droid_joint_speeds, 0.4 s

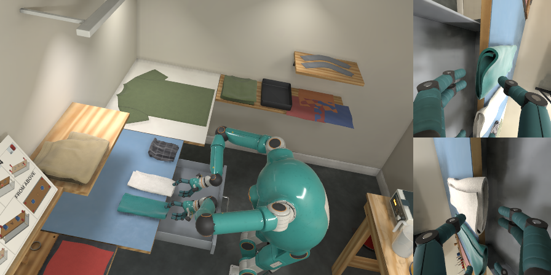R joints 94 46 -90 118 13 -86 -73, 564 -69 815, 84 0 -55, -55 0 -84, 58, tips 0 -38 145, 12 37 146, -12 37 146. L joints 108 49 -108 119 -164 79 120, 572 94 816, 84 -1 -54, 54 0 84, 57, tips 0 38 146, 12 -37 147, -12 -36 146. Torso joints 403. Base. Camera 423 1268 2351, 2 -77 -64, -98 -13 13

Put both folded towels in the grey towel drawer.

[0.00, 0.00, 0.00, -0.02, 0.01, 0.02, -0.01, 0.62, 0.000, 0.013, 0.000, 0.000, -0.014, 0.001, 0.000, -0.014, 0.000, -0.01, 0.00, 0.01, -0.04, 0.00, -0.03, -0.01, 0.62, 0.000, -0.013, 0.000, 0.000, 0.013, 0.000, 0.000, 0.015, 0.000, 0.000, 0.000, 0.000, 0.000]
